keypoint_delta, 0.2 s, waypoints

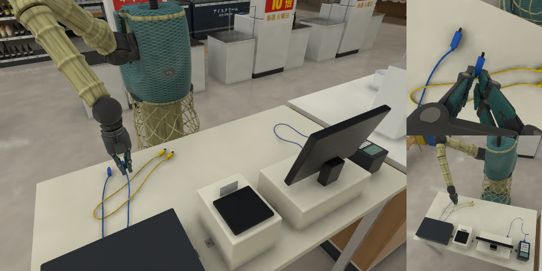R -300 586 636, 2 100 -1, 86 -1 50, 11. Base. Camera 1444, -1 58 81, 100 3 0

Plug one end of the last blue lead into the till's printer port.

R534500502533496472508497470 B500500500
